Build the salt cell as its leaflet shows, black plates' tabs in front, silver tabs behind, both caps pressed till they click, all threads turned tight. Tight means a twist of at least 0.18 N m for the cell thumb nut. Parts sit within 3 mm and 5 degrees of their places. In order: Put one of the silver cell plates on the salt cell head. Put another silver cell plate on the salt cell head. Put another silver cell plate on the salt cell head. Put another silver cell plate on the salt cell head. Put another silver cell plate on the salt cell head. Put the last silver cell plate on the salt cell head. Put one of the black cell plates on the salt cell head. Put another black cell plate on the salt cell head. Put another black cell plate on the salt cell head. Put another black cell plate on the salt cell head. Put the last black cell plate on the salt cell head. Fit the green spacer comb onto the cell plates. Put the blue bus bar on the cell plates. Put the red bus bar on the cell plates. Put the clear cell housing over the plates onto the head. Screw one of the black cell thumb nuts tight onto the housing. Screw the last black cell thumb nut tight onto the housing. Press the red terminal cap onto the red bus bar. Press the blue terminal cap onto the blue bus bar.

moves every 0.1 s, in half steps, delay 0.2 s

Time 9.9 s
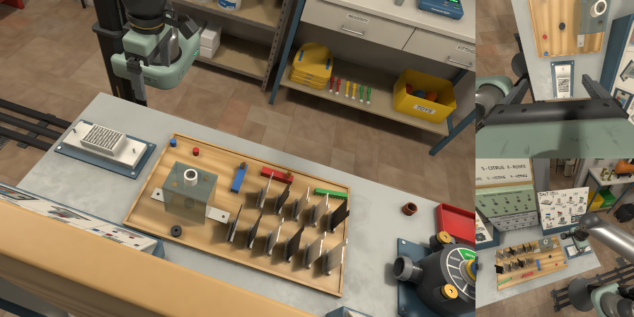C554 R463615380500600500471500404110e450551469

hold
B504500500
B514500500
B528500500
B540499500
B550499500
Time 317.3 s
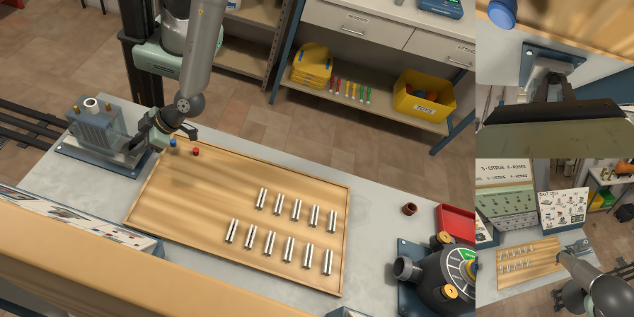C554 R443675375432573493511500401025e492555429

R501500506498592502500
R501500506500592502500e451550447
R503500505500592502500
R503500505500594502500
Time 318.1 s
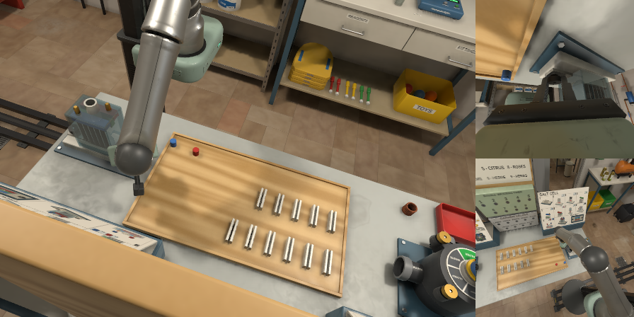C554 R444675377482573566404500474025e473575408

R502500502500536502500
R502500502
R502500502500504502500
hold
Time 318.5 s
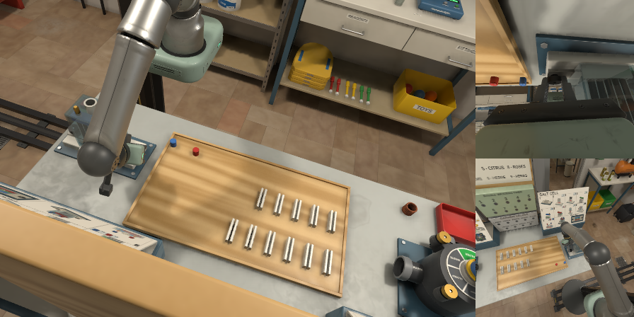C554 R444675377508573568401500511025e465578406

hold
R500500500500500500500
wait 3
R500500500500500500511
hold
hold
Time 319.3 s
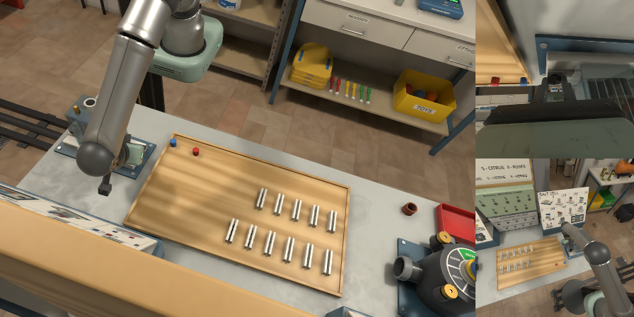C554 R444675377508573567401500512025e464579406

hold
R500500500500496500500
R500500502500482502500
R497500504500460502500
R498500502500430500500
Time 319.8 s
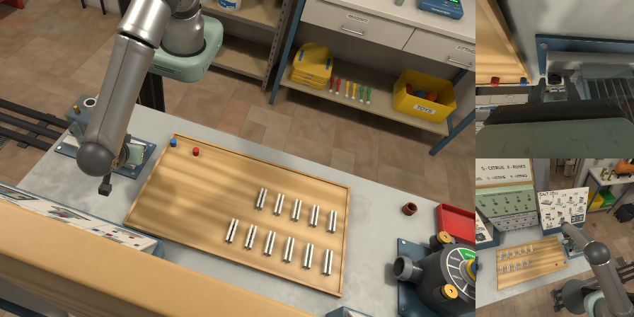C554 R444675377508573568401500511036e465579406

R494500499500406500500
R494498497500396502500
R495498495500392502500
R497498494500392500500
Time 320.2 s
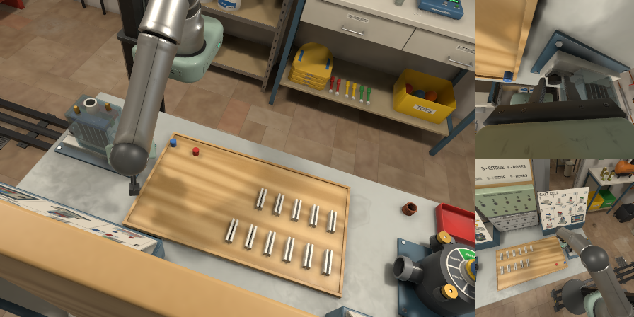C554 R443675377474574563407500462036e474575409

R499498494500390500500
R497498494500390502500
R499498492500396502500
R503500494500414500500e521460551
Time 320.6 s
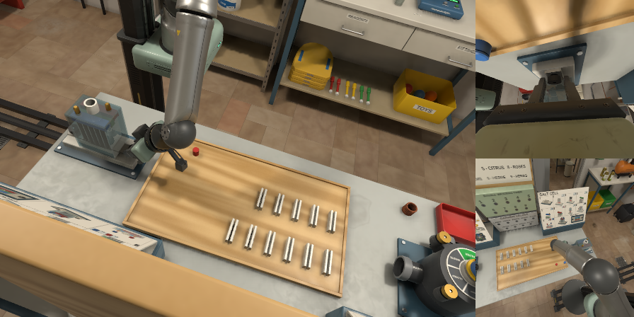C554 R442675376436573524465500406036e486562420

R505500497500432500500
R503500496498440500500e537486536
R502500498500446500500
R502500500500454500500
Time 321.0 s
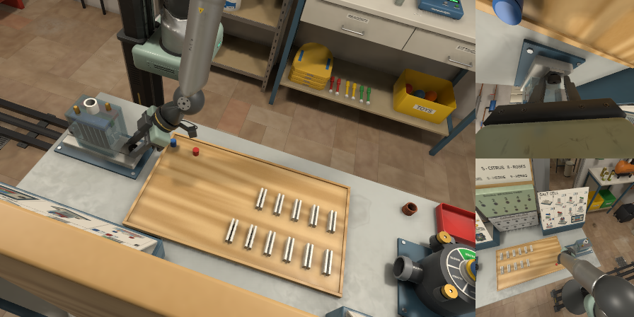C554 R442675375435573479531500405036e492554431

R500500500500470500500
hold
R500500498500496500500
hold
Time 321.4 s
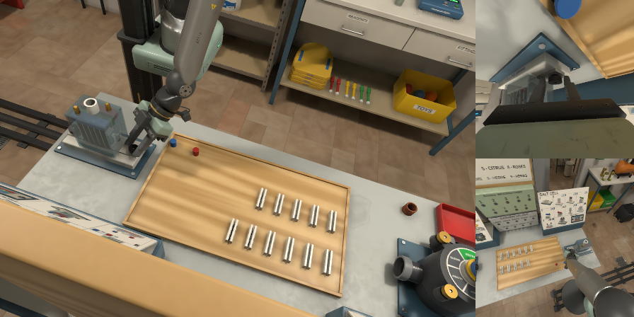C554 R443675375446573459561500420036e496552435

hold
R500500500500500500464
hold
hold
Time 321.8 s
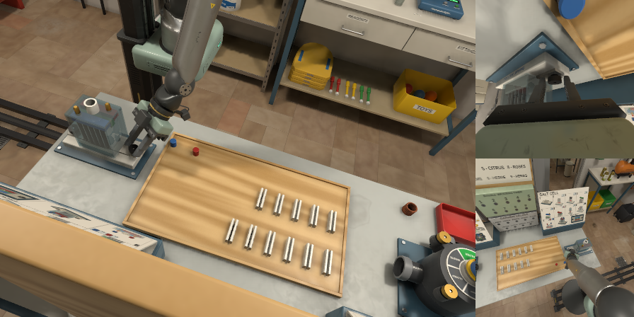C554 R443675374447573458562500422036e495552435

hold
hold
R500500500500510500500
R498500502500524500500
R498498500500536500500e512512490
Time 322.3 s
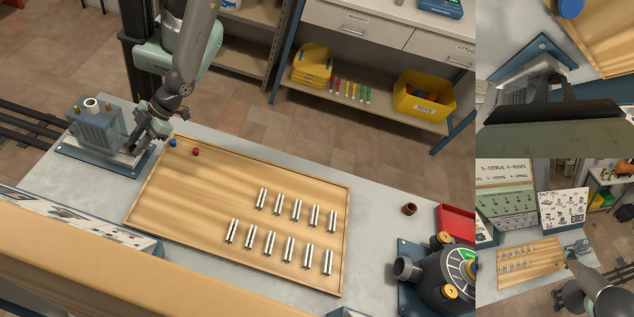C554 R443675374447573458562500422025e495552435

R498500500500544500500e469502477
R498500502500550500500
R498500502498558500500
R497500504498574502500e470528455
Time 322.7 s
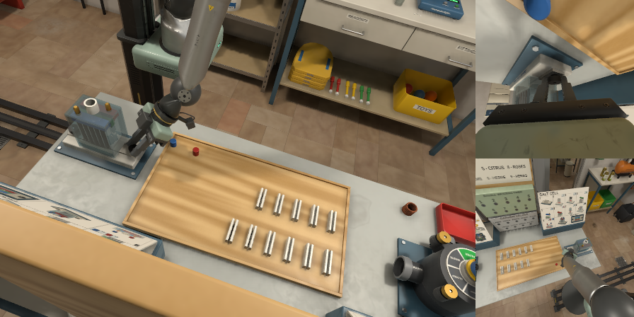C554 R443675375438573473540500408025e496554433

R497500506498588502500
R499500506498592502500
R501500506500592502500
R501500506500592502500e453550447
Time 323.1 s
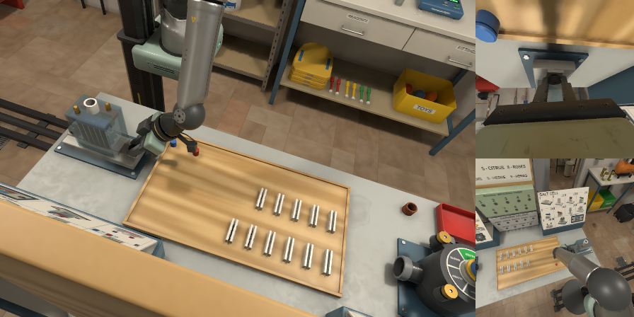C554 R443675376433573511485500401025e489560424

R501500506500592502500
R503500506500594502500
R503500506500592502500
R505500505500590502500
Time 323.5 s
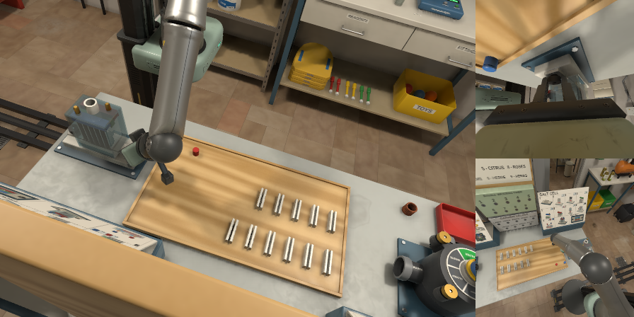C554 R443675377456573552424501435025e480571412

R503500505500580502500
R504500503500558502500
R502500502500534502500
R502500502500516502500
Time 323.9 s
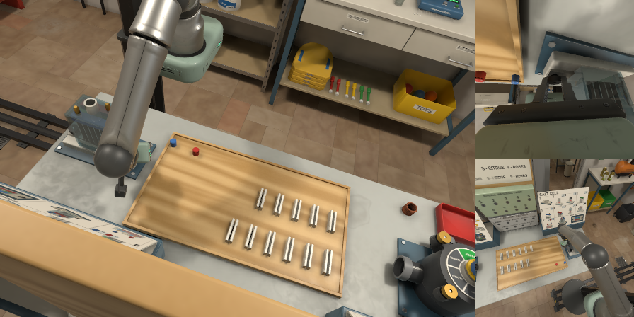C554 R444675377498573568400500496025e468578406

hold
hold
R500500500500500500500
hold
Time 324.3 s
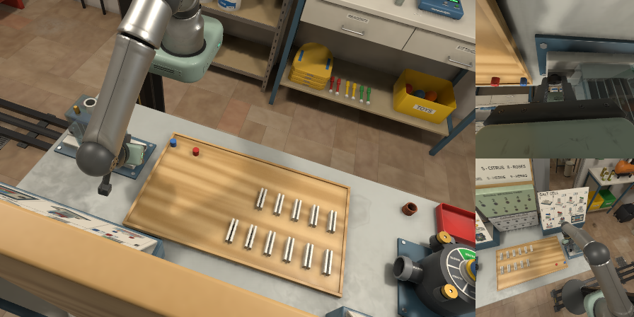C554 R444675377508573567401500512025e465579406

hold
hold
R500500500500500500511
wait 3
R500500500500496500500
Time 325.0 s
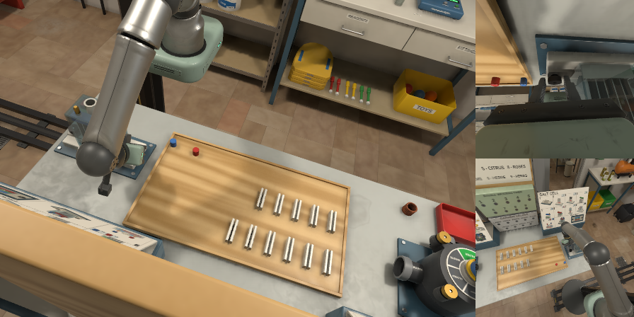C554 R444675377508573567401500512036e465579406

R500500502500480502500
R497500504500460502500
R497500504500432500500
R494500499500406500500
R494498497500394502500
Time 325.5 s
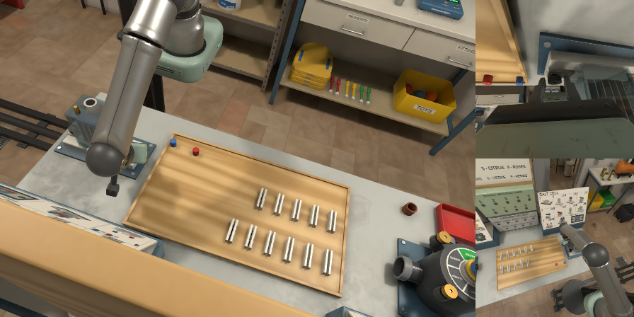C554 R444675377497574568400500496036e468578406

R495498495500392502500
R495498493500392502500
R497498494500392502500
R497498494500390500500
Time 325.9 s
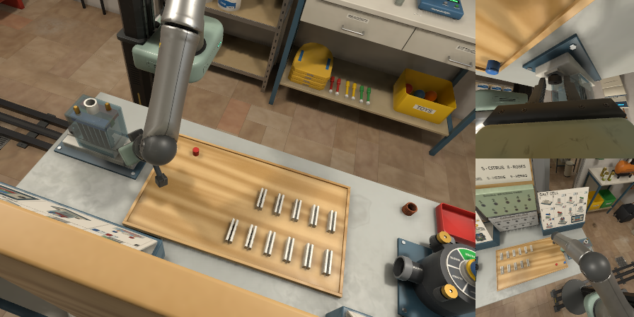C554 R443675377451573547430500428036e482569413

R499498492500396500500
R503500494500414500500e523462552
R505500497500432500500
R501500496498440500500e542488534
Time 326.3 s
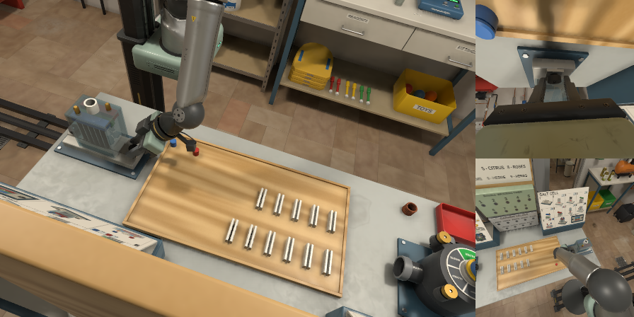C554 R442675375432573497505500400036e491557427

R502500498500446500500
R504500501502456500500e514492518
R500500500500470500500
hold
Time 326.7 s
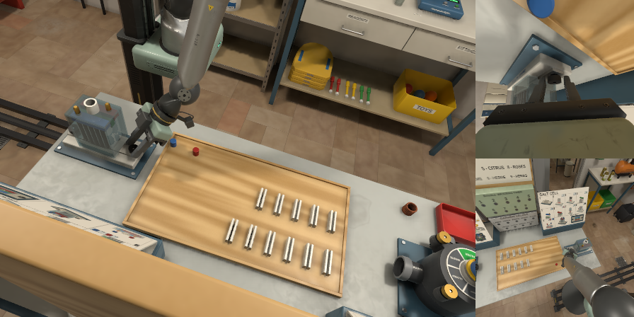C554 R443675374441573466550500414036e498554435

R500500498500496500500
R502500498
hold
hold
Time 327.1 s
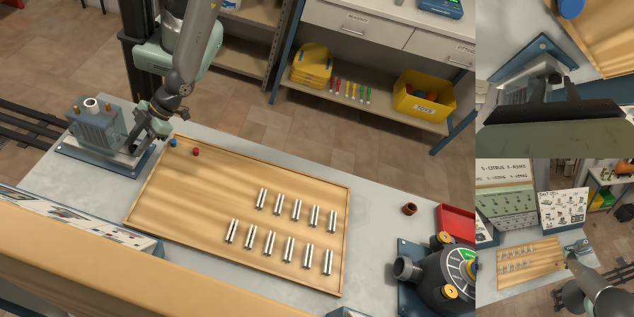C554 R443675374447573458562500421036e496552435

R500500500500500500464
hold
hold
hold
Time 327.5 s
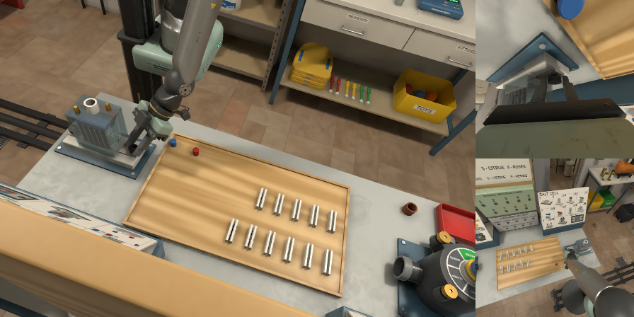C554 R443675374447573458562500421025e496552436

R498500502500508500500
R498500502500522502500
R498500500498534502500e514512490
R498500500498544500500e471502478
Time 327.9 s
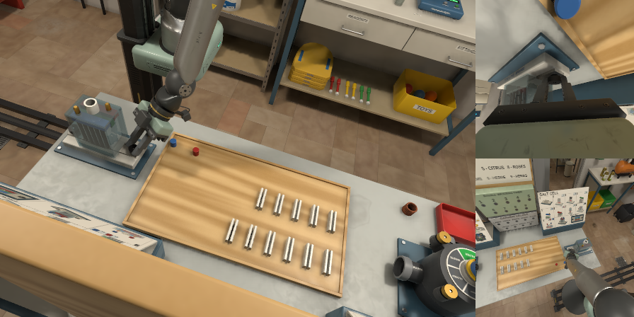C554 R443675375445573461558500419025e497552436

R498500502498550500500e458504472
R498500502498554500500
R497500504498570500500
R497500506498584502500
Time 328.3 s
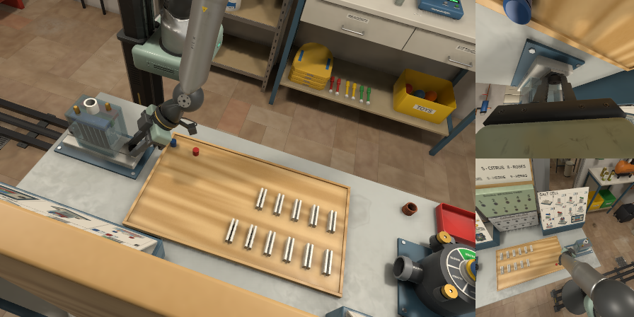C554 R443675375434573482526500404025e494554432

R499500506500590502500
R501500506500592502500e462550442
R501500506500592502500
R501500506500592502500
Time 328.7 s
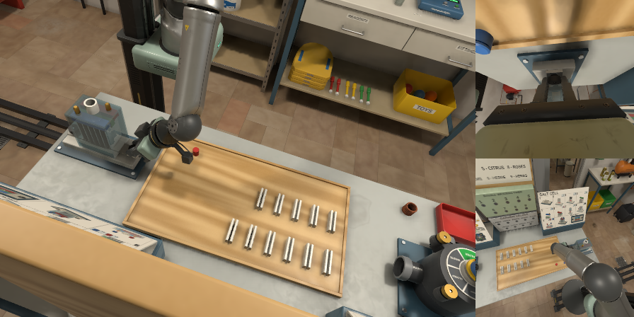C554 R443675376437573526463500407025e488562421

R503502506500592502500
R503502506500592502500
R503502505500590502500
R505502505500584502500
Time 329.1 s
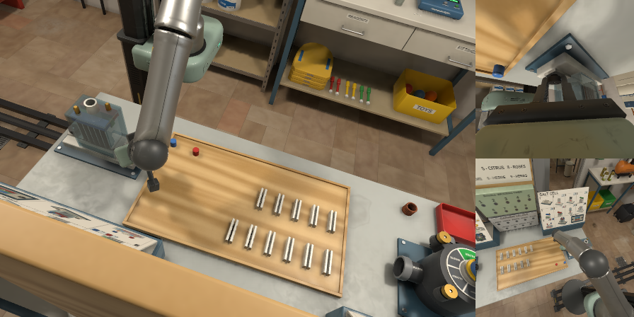C554 R443675377469573560411500454025e478573410

R503502505500562502500
R504502503502538502500
R502502502502518502500
hold
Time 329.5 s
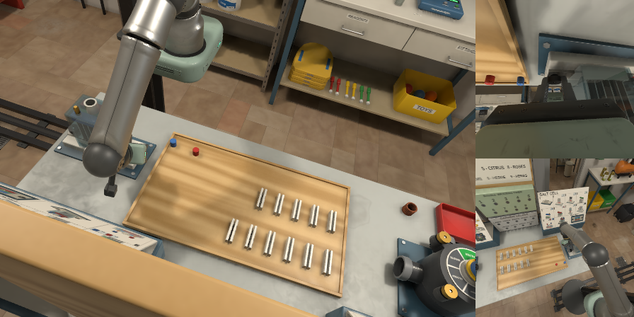C554 R444675377505573568400500507025e467578406

hold
R500500500500500500500
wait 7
R500500500500500500511
hold
